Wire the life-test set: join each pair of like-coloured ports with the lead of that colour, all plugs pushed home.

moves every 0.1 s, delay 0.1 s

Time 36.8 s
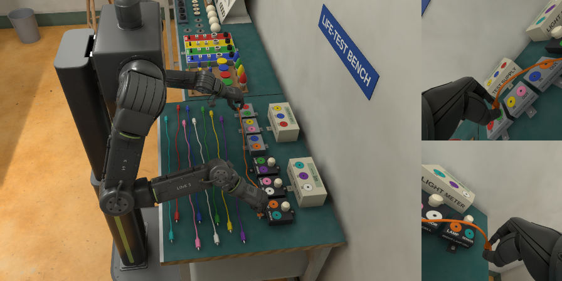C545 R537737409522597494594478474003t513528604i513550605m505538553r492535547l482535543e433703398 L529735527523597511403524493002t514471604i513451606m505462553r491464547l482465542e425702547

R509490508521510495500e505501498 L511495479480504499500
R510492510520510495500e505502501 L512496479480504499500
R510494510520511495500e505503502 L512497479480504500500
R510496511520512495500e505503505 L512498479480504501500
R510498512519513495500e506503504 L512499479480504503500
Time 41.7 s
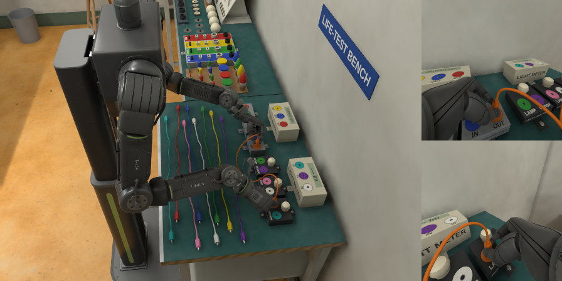C545 R551749424555575537556499417000t515532603i513551605m505538553r491536547l482535543e444706403 L545749494507575434401500490001t514470604i514450606m505462553r491464547l482465542e449706545

R500509501
hold
hold
R500503501 L499503499
R500501501t501523489i505474488 L499501499t502475488i504527487
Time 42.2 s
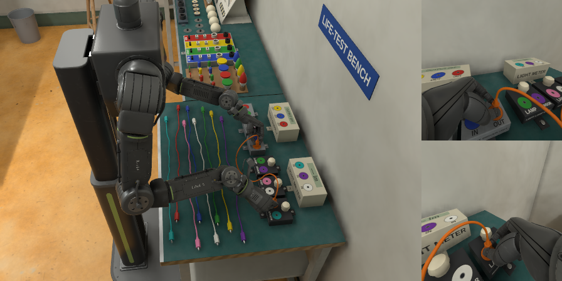C545 R551750424555575536556499417000t515532603i513551605m505538553r491536547l482535543e444706401 L545751494507575434401501490001t513469604i514450606m505462553r491464547l482465542e449706545

R500500501t500508497i501491497 L499500499t500491497i501510497
R499500501t500499500i500501500 L499500499t500501500i500499500
R499500501i500501500 L499499499t500501500
R499499501t500499500i500501500 Lt500502500i500499500
R496495499t500498500i500501500 L498495503i500499500
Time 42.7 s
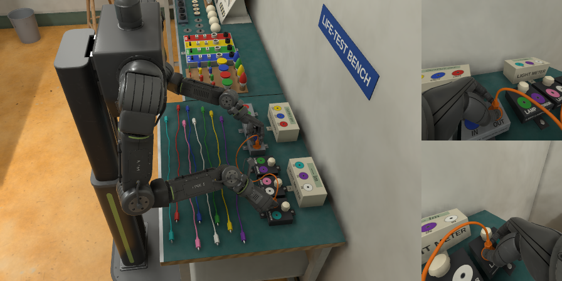C545 R551750425554576536556500417004t514530604i513554606m505538553r491536547l482535543e444706401 L545750494507575435401500490005t513472604i514447606m505462553r491464547l482465542e449706545

R493490496t500496500i500503500 L497490507t500505500i499495499m500500501r500501501l500501501
R489483493 L496481512t500505500m500500502r500501504l501502502
R487477492i500502499 L495475514501500499500i499497499m500501506r500501503l500501504
R488474492498495500500t500497500i500500499m500499504r500500501l500499502 L494469514505499497500i499500500m500503505r500501505l501502504
R489472492495490501500t499498501i500499500m500500505r501497503l500498503e497488467 L492466513510499495500i500501500m500501506r500501504l500501505
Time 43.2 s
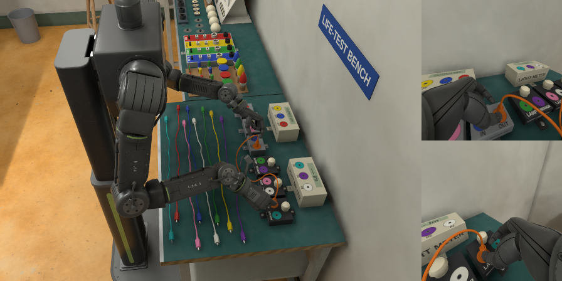C545 R547743422553576537557500418009t514526604i513557605m505538553r491536548l482535543e440704397 L543742499508576436401501489011t513477604i512443605m505464557r491465551l482467546e446705549

R491472492491485502500t499498500m500500505r500498505l501498505e503485458 L490464511515499493500m500499503r500501504
R491471493488482502500t499498500m500501504r500499503l500500503e507482455 L487465510517498492500m500499503r500500502
R490471494486481503500t499499500r500500502l500500503 L481469511518497493500r500500502
R487473493485482503500m500500502r500500502 L476475513519497493500m500500502l501500501
R483477491484483503500m500500502 L470483514519497494500
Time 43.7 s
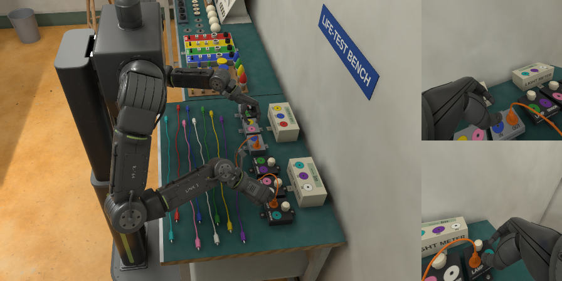C545 R543732419543583536574491433012t513523604i513556606m506538559r492534552l481533548e441699382 L539730504517587454402513488011t513477604i513443605m506464561r491466555l482468549e440704549

R480482490483484503500r500500502l501500501 L467491514519496495500
R477489488482485503500r500500502 L465497513519496496500
R476496487481486503500m500500501 L464502513520495497500e461493490
R475502487480487503500l500500501 L465506513520495498500
R476507488480488503500m500499501e497479480 L465509513520494499500
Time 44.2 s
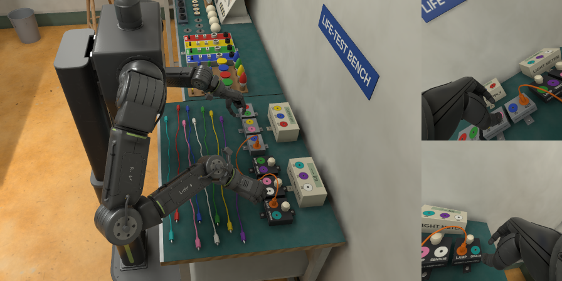C545 R534727414532593520588480456012t513523604i513556606m506538561r492534555l482533550e441688368 L525727511526595482404524488011t513477604i513444605m506463562r491466556l482468550e424702546

R476510489479489503500 L466511513520494500500
R476512489479490503500 L467512513520494502500
R476513489479490504500 L468513514520494503500
R477513489478491504500t500498501i500502500 L469514514519494504500t500502500i500499500
R478514489478491504500 L469515515519495505500
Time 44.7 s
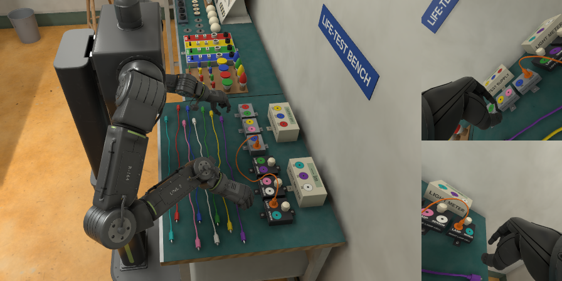C545 R522732408525597492595474480012t513522604i513556606m506537562r492534555l482533550e439680361 L509732519525596516405527486012t513477604i513443605m506463562r491466556l482468550e406697537

R478516490478492504500t500498500 L470516514519495506500
R478517490478492505500e498498499 L471516515519495507500
R478517491478492505500e497501501 L471517515518495508500
R479517491478492505500e489505508 L472518515518495509500e491494495
R479519491478493505500e478509516 L472519515517495510500e495496501
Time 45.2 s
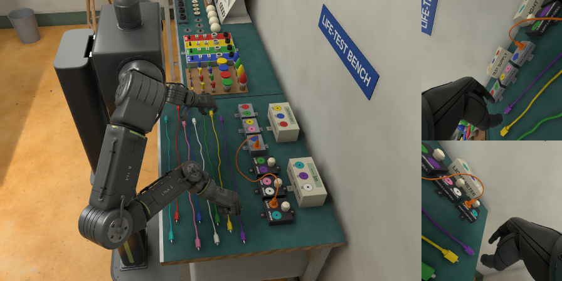C545 R513739402521591464598478501014t512521604i513558606m506537562r492534555l482533550e436680361 L496739526513589543403521486014t513479604i513443605m506463562r491466556l482468550e398693531

R479520491478494506500e471512523 L473520515517496511500e499498506
R480521491478494507500e471513526 L473521515517497512500e500499503
R482523492478494507500e476513526 L475523514517497512500
R484524493478495508500e480515528 L478525513516498512500
R488524495480496508500e488516526 L484525509514498512500
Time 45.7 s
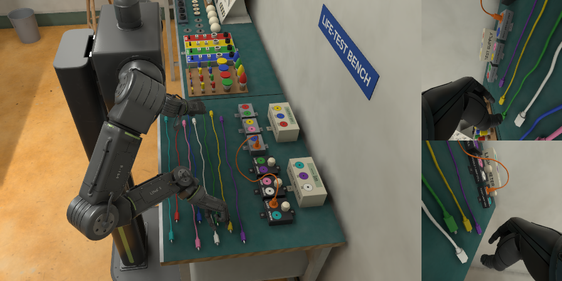C545 R504748397517576438598491515014t512521604i513558606m506537562r492534555l482533550e426685372 L485748533497576565402509485014t513479604i513443605m506463562r491466556l482468550e398692532

R492521498483497507500e492515525 L490521505512499512500
R497514500489498505500e496511517 L496514502508499509500
hold
hold
L500500500500500500500
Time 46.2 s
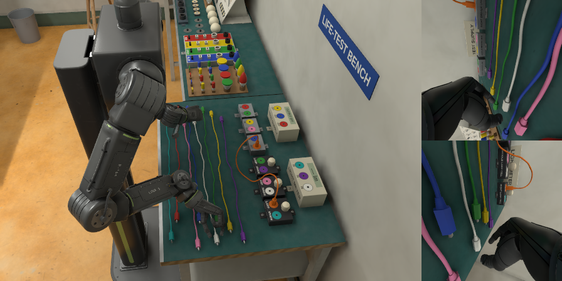C545 R502754396514567427598501519014t512521604i513558606m506537562r492534555l482533550e424690378 L482754535488567573401500484014t513479604i513443605m506463562r491466556l482468550e401695529

hold
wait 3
L501501501
R501500501 L501501502
hold
L501500501
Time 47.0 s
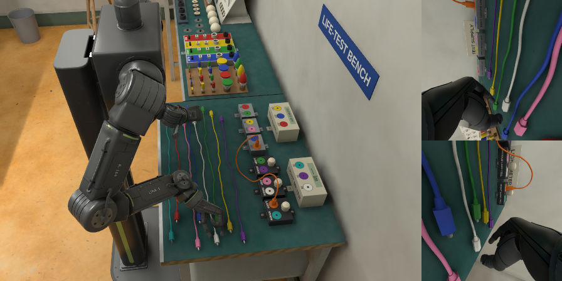C545 R502754396514567427598500519014t512521604i513558606m506537562r492534555l482533550e424690378 L482754535488567573401500485014t513479604i513443605m506463562r491466556l482468550e401695529

hold
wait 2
R501507503499502503500 L501508500500501503500
R502515505499504505500e501512519 L501515500499502506500
R502518505499503505500e499513522 L502518501
R501516504t500503500i500496500e497509519 L501516501t500498500i500503500
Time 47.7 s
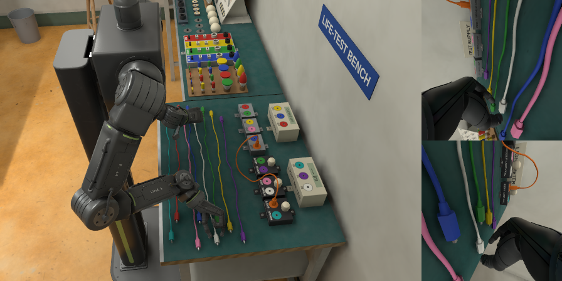C545 R502757398508567426599505515014t512521604i513558606m506537562r492534555l482533550e424693383 L482757535487567573401495486014t513479604i513443605m506463562r491466556l482468550e402696529

R500511502t500505500i500494500 L500512501t500496500i500505500
R500507501t500505500i500494500 L500507500i500505500
Rt500504500i500494500 Lt500496500i500505500
Rt500504500i501493500 Li501506500
Rt500504500i501493499 Lt500497501i501507500
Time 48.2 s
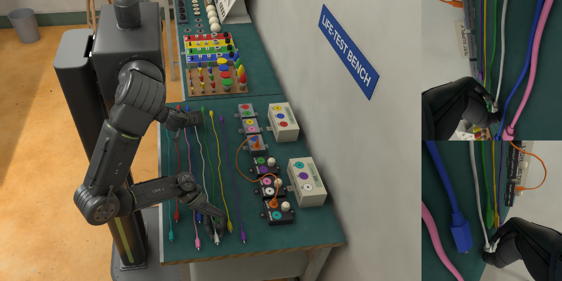C545 R503760398508567426599505515006t513526605i513552606m506537562r492534555l482533550e424694386 L483760535487567573401495486007t513474604i513446606m506463562r491466556l482468550e404697529

Rt500501500i501495499 Lt500497500i501508499
R499502499t501509497i502487495m500500499r500500499l500500499 Lt500496500i502509499
Rt502518493i504479491m500500497r500500497l501500498 Lt500495498i502510497
Rt503523490i505474487 Lt501487495i503518493m500500498r500500498l500499498
R499501499m500500497l501500498 Lt502479491i505526488m500500497l500500498
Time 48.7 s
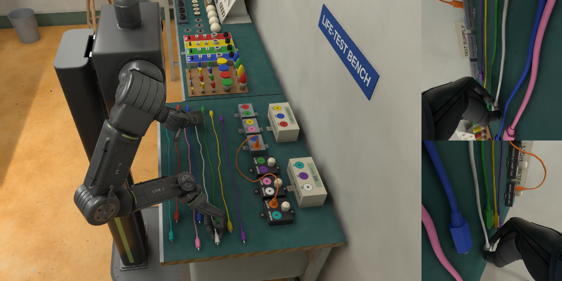C545 R503760398508567426599505515002t513529604i513550606m506537560r492534553l482533549e424694386 L483760535487567573401495486004t513472604i513448607m506463562r491466555l482467550e404697529

R499498500i505474488m500500497r500500498l500500498 L498499500t503478491i506528487r500500497l501500498
R499493500501501501500t502520492r500500498 L499495499499500501500t502480492m500500497l501500498
R501486502505502500500m500500497r500500498l500500498 L502488497495500498500m500500497r500500498
R505480504511503498500t501515495i503483493r500500498 L506482494490500495500t500482493i504522490r500500498l500500498
R509476506516504497500t500510497i502489496m500500498r500500498l501501498 L513476488486500493500t500488496i503515494m500500497r500500498l500500498
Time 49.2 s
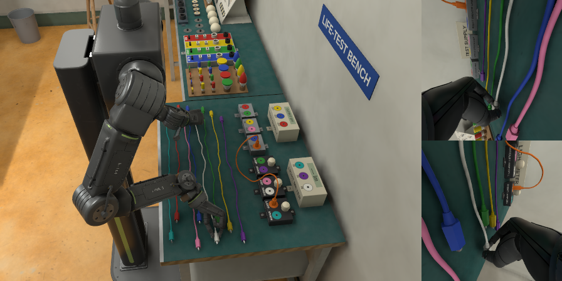C545 R503757399507571430599504514003t513528604i513548606m506537556r492533550l482533546e423693385 L483757534488571570401497487002t514472604i513451606m506463557r492466552l483467547e402696529

R513474509519505496500m500500498r500500498 L520472482484500492500t499491497i502512496r500500498
R515473511521506496500m500500498r500501498l500501498 L528469475483500492500t499490497m500500498r500500498l500499498
R517474512521506496500m500501498 L534467469482500492500m500500498r500500498
R518475513521507497500 L537468465482501492500t500489497m500500498r500499498e518512487
R519477513520507497500 L539469464482501493500e523514485
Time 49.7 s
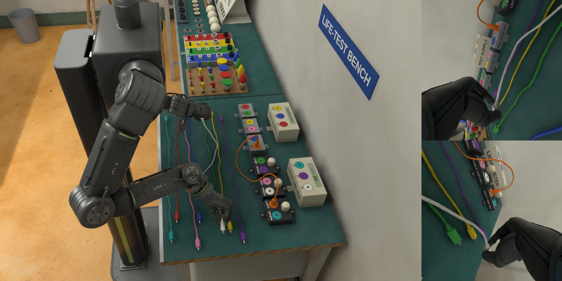C545 R509747403507587450600496506004t513527604i514548606m506538553r492534548l482534544e422691382 L493746524496585552401503486004t513473604i513451606m506463554r492466549l482466544e403696527

R519478514520508497500 L540472463482502493500t500487496i502513495m500499498r500499499l500499499e527515484
R519479515520508496500r500501499l500501499 L541474462482502494500t501488496i502511496r500499499e530515480
R519480515520509496500 L541476462482502494500t500487496i502513496e533515479
R520480515520509496500 L541478462482502494500t501485494i503515494r500499499
R520482515520509497500 L542480461481502495500t501483494i503517493e541514487
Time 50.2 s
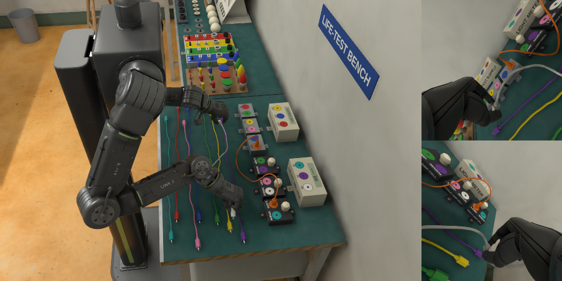C545 R517738410507597478599491492004t513527604i514548606m506538553r492535547l482535543e425693383 L511734506505596527401509487004t513473604i513451606m506462552r492465548l482465543e414703519

R520482516520510496500 L543482461481503495500t501480492i503520491e546513496
R520484516520510496500 L543483461481503496500t502478491i504521490e552513505
R521484517520511496500 L543485461481503497500t502476490i504523489e554510508
R521486517519511496500 L543487461481502497500e554507507
R521487518519511495500 L543489460480502498500e554503507
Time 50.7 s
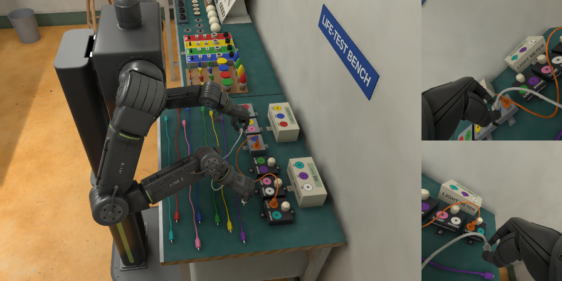C545 R526731418512599506596490474004t513527604i514548606m506538553r492535547l482535543e430698388 L530727487511599500401511488003t513472604i513452606m506462552r492464547l482465543e435708516

R521489518518511495500 L544490460480502498500t503476490e554500507
R521491519518512495500e511512524 L544491460480503499500e553497506
R521494520518513495500e512510520 L544492461480503499500e554494508
R521497520517513494500e513509516 L544494460480502499500e555490510
R521501520517513494500e512507514 L544496460480502500500e557485512
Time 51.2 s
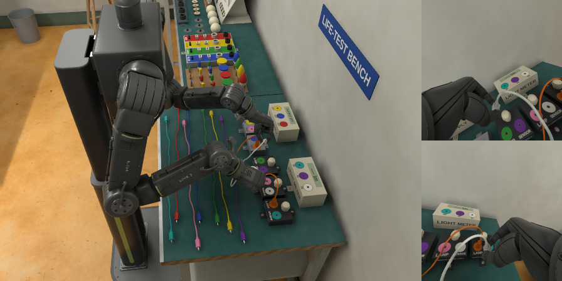C545 R538727427524592531588493453004t513527604i514548606m506538553r492535547l482535543e436704399 L551723466512594468401509489003t513472604i513452606m506462552r492464547l482465543e463707519

R520506519516514494500e511506514 L544500460481501501500e557481511
R519512518516515493500e508505516 L545503461481501501500e554478506
R516518516515515493500e504504517 L544508462481501502500e550476498
R513523514513515493500t501512496i501490496r499501500e502504517 L543514462481501502500e547473493
R509526512511513494500t502514495i502487495e502503514 L540520464482501502500e545469488
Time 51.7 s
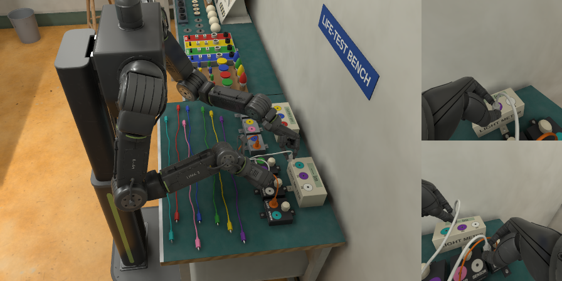C545 R547732435541580544575498434004t513527604i514549606m506538553r492535547l482535543e439706406 L570724447508582443401503490003t513472604i513452606m506462552r492464547l482465543e486698519

R507529510t502517494i502485494e505502506 L534525470487500502500e540469484
R506529508503504498500t501511497i502489497e510501498 L527527478e533471481
R504526506e513501491 L518525486498499500500e524476481
R502522504t501512496i502488496e512500489 L511521493e516482484
R501513502t501511497i502489496e509500491 L505513498e509489491
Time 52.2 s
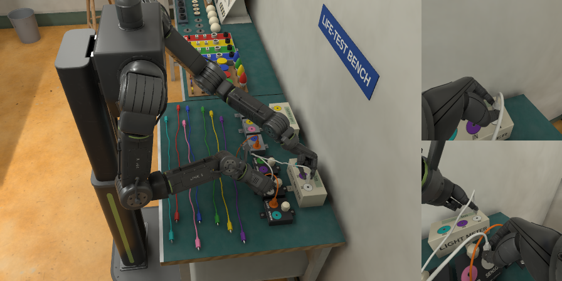C545 R550744438547576545569500428004t514527604i514549606m506538553r491536547l482535543e443707405 L581734436506575435400500490003t513472604i513452606m506462552r492464547l482465543e499686512

hold
Rt500512496 Lt502483494i503516494
Lt502489496i502510496
hold
hold
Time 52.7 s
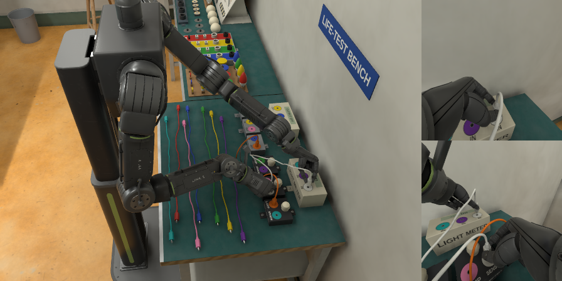C545 R550746438547576545569500428004t513527604i514549606m506538553r491536547l482535543e444707404 L582736436506575435401500490004t514473604i514451606m506462552r492464547l482465543e500685511

hold
R498499501
L498499500
hold
hold
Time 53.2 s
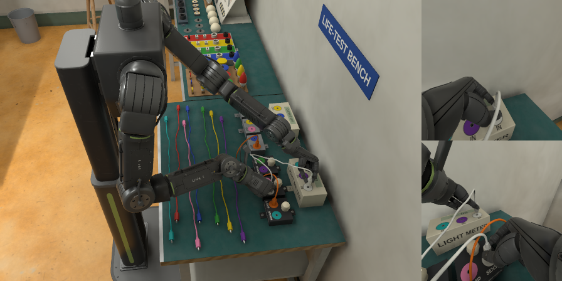C545 R550746438547576545569500428004t513527604i514549606m506538553r491536547l482535543e444707404 L581736436506576435401500490004t514472604i514451606m506462552r492464547l482465543e500685511

L498498501
Rt502511496i501489496
hold
R499500500 L499501501
R499501499e503499495 L501502501
R499503499e505499492 L502504501e505494497
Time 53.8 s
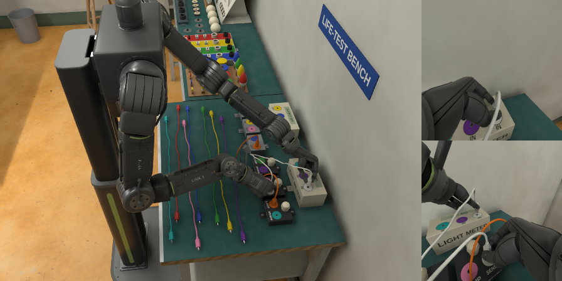C545 R550746438547576545569500428004t514527604i514549606m506538553r491536547l482535543e444707404 L581736436507576435401500490004t514472604i514451606m506462552r492464547l482465543e500685511

R500505499e506499490 L501505501e505494497
R500507499e506499493 L499506501e504495498
R499506500 L498505500e503497498
R499504500 L497504501e502497499
R499503501t500514496i502487495 Lt500488497i501513496e501499499
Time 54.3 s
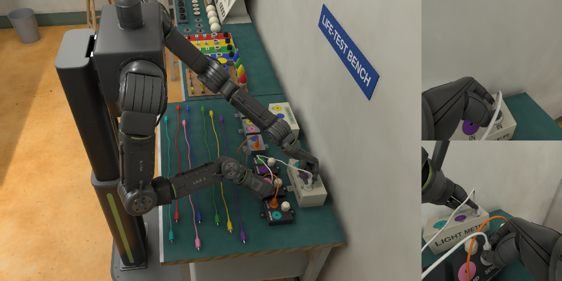C545 R550748437547576545569500428004t515527604i514549606m506538553r491536547l482535543e445706401 L582738436507575435401500490004t514472604i514451606m506462552r492464547l482465543e502683510

Rt500516495i502485494 Lt501485496i502515495
R499502501t500518494i503482493 Lt501483494i503517493
Rt500520492i503480491 Lt501481493i504520492
Rt500522491i504478490 Lt501479491i503522490
Rt501523490i504477489 Lt501477490i503524489
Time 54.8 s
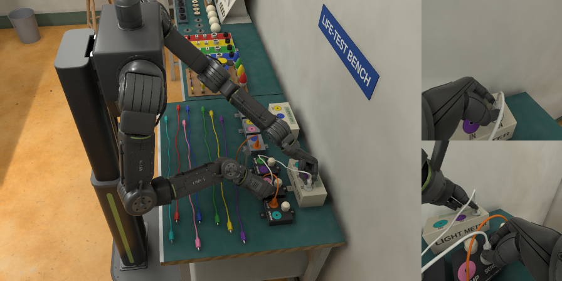C545 R550748437547576545569500428003t515528604i514549606m506538553r491536547l482535543e445706401 L582739436507575435401500490003t515472604i513451606m506462552r492464547l482465543e502683510

Rt501524490i504476488 Lt502476489i505525488
Rt502531484i506469482 L498502500t503469483i507532481
R499502501t502532483i507468481 Lt503468483i507533480
R499504501 L498505500t503469483e503497498
R499507502i507468480 L498508500e503496496
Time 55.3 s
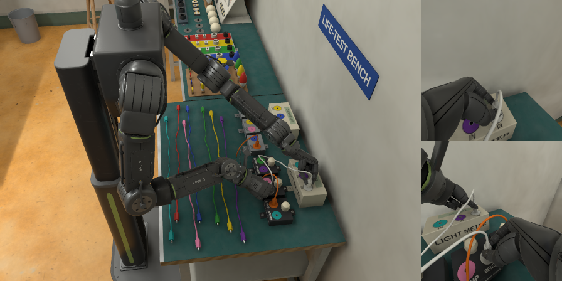C545 R550748437547576545569500428002t515529604i513548606m506538553r491536547l482535543e445706401 L582739436507575435401500490002t515470604i513451606m506462552r492464547l482465543e502683510

R499510502 L498510500e503496494
R499512502 L498511500e501497493
R499511501 L498511501e500498494
Le500499496
Li507535479
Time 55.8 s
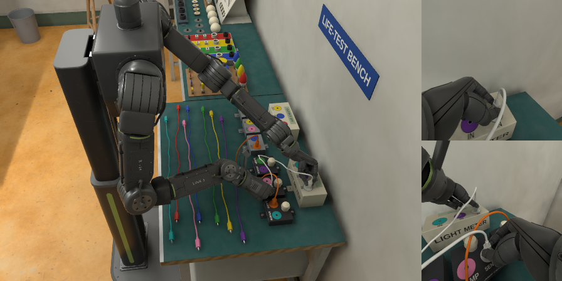C545 R550750438548575545569499428002t516529604i514548605m506538553r491536547l482535543e446707402 L582740436507575434401501490001t517470604i514450606m506462552r492464547l482465543e503681508

hold
hold
R499503501 L498506499
R499501501t501524489i505474487 L497506499
R500500501t500509497i501490497
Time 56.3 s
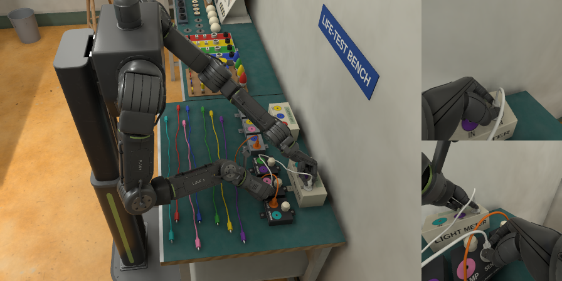C545 R550750437548575545569499428002t516529604i514548605m506538553r491536547l482535543e446707402 L582741436507575434401501490001t517470603i514450606m506462552r492464547l482465543e503681508

R500499501t500499500i500501500
Rt500499500 L497503499e502498501
R499499501t500498500i500501500 L497500499t500477489i505528486e503497503
R497495498t500498500i500501500 L497499500t500492497i501510497e503497504
R494490496t500495500i500505500m500500501r500499501l500499501 L497499499t500501500i500499500e503497502
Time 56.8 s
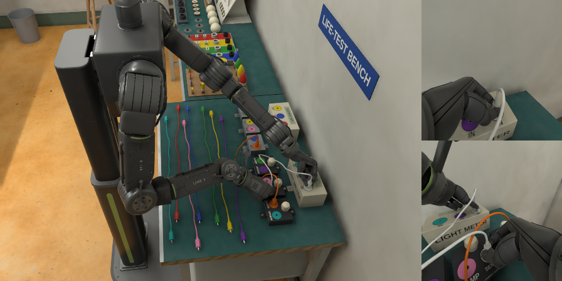C545 R550750438547576545569500428006t515526604i513551606m506538553r491536547l482535543e446707402 L582741436507575435401500490001t516470604i513450606m506462552r492464547l482465543e504681509

R491484493t499496500i500506499m500501503l500500502 Li500499500e503497501
R489479491500499500500t498498500i499504499m500500504r500498505l500499503 L497498500t500501500i500498500
R490477491497496498500m500498506r500499504l501498505 L497495504t500502500
R492475492493491497500m499498506 L497490508t500506500i500495499m500500501r500501501l500500501
R493475493489488496500t499500500r500500502l500500502 L496483514t498505501m500503503r500501504l500501503
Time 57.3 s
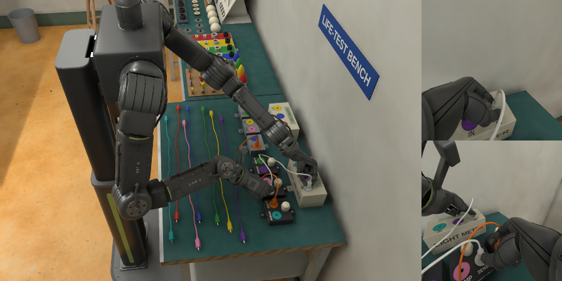C545 R547742434547576545571498430012t514523604i513556605m506537558r491534551l482533547e442705397 L581740436507576435401500490006t516472604i513446607m506462552r492464547l482465543e505680511

R493474494487487495500r500500502l500500501 L494475518500500499500i500497499m500501504r500501503
R493475495485487495500m500500502l500500501e505488470 L490464525504500496500t497501501i499500500m500500505r500501506l501501504
R492475494483488496500r500500502 L484456531509500493500m500500505l501501503
R491478490482489497500l501500501 L475460539514500490500i500501500m500500505l500501503
R489481487481490498500r500500502 L467471544517499488500t499500500m499500504r500500502l500501502
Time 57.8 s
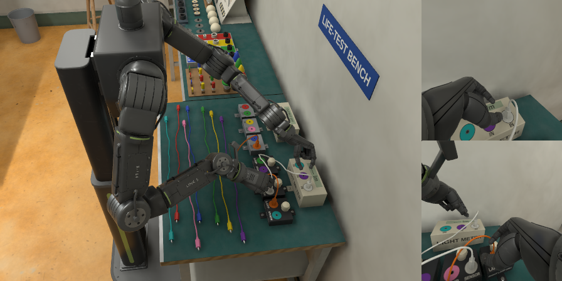C545 R544732431543582536582480447011t513523604i513557605m505536562r491534554l482533549e443700385 L578727446511579440401506490011t513477605i512443606m506464559r492466554l482467548e505681527

R487485484481491499500 L462484548519498487500e482504550
R486489483480492499500l500500501 L459492550520497487500m500500502e480503545
R486493481480493500500 L458498551521496489500m500500501e479502541
R486496481480494500500 L458501550521495490500e478502536
R486498480480495501500 L458504549522494492500
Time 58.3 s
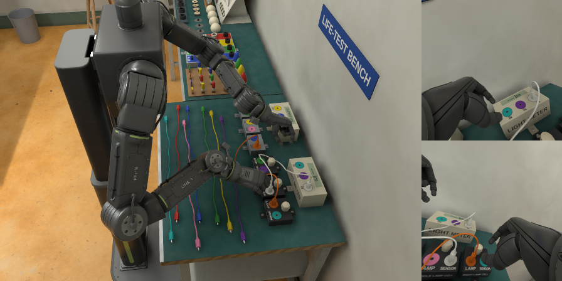C545 R538726423541590516588467466011t513523604i513557605m505536562r491534556l482533550e443694374 L562721468529589465404527490011t513477605i513444606m505464562r492466555l482468550e498682549

R486501480479496502500 L459506549522494493500
R487503481480497503500 L461507547522493495500
R488504483481497503500 L463508544521493497500e460521515
R488506483481497504500 L463509543521492499500e431542502
R487508483480498505500t500498500i500501500 L462511545522491501500t500501500e409552490
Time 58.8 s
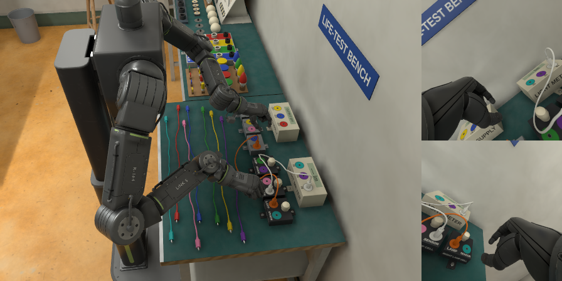C545 R533727414537593492591462482011t513523604i513557605m505536562r491534556l482533550e442689368 L547723489539592497408539492011t513477605i513444606m505464562r492466555l482468550e487685561

R487511483480498505500 L460513550523490503500t500502500i500499500e406544484
R488514484480498506500 L460515552523490504500e414531483
R490517486480498507500e496506507 L461517551523491507500e425519485
R492520488480498508500e492511515 L462519550523492509500e436510486
R493522491480498508500e489515521 L463523548522492511500e445504488
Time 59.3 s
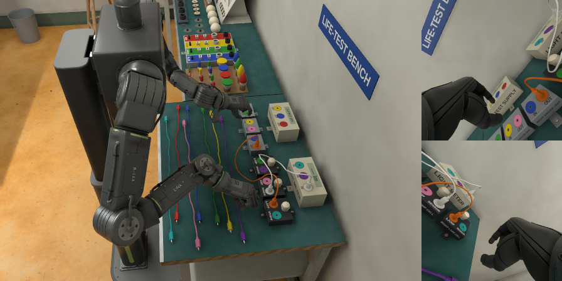C545 R528733406529589465594467496014t513521604i513558605m505536562r491534556l482533550e442687366 L531728511532590530407536492013t512479605i513443606m505464562r492466555l482468550e451701557

R493524492481498509500e490516524 L464527547521493512500e450502487
R494525494481498510500e492517526 L467533544520494514500e455502482
R495526495482498510500e494517527 L470539541519495515500e460502475
R497526496482498511500e496517528 L475542534519496517500e470504469
R498527497483498512500e497517529 L480541526518497518500e480507465
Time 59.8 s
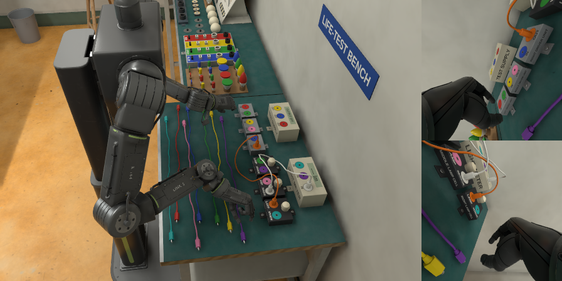C545 R525745402517578440598484507014t513521604i513558605m505536562r491534556l482533550e438696379 L516743533510579560402519492013t512479605i513443606m505464562r492466555l482468550e427702549

R498525498484498512500e499516530 L487535517516498517500e491509464
R499523499485499511500e499515530 L492529509514499516500e499509465
R499517500489499508500e500511524 L496519503509499511500e502506474
L498510500
L499504500502500502500
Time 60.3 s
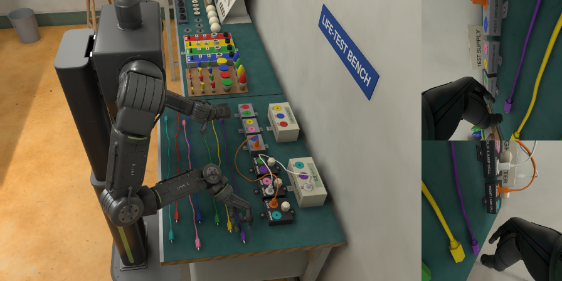C545 R524753401508567426599500510014t513521604i513558605m505536562r491534556l482533550e438701390 L512753538494567574400501491013t512479605i513443606m505464562r492466555l482468550e426705536

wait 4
R500500500
L500500500
hold
R500500500
hold
hold
R500507498500499503500e499502506 L500508500499501503500e500501494
R501515496499499506500e499504511 L500515501499502506500e502502494
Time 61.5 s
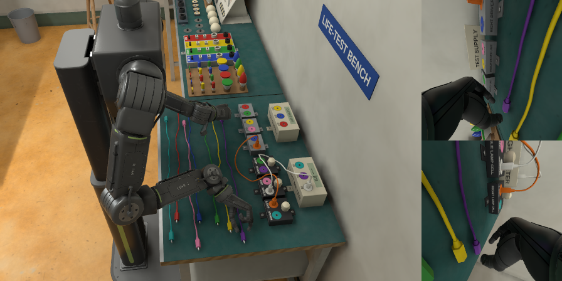C545 R524754400508567426599500510014t513521604i513558605m505536562r491534556l482533550e438701390 L512754537494567574400500492013t512479605i513443606m505464562r492466555l482468550e426705536

R501518496499499506500e500505512 L499518501
R500516498t500502500i500498500 L499516500t500496500i499503500
R500511500t500504500i500496500 L500511500500501501500t500493500i500505500
R499506501 L500507500i500506500
Rt500504500i500496500 Lt500494500i501506500
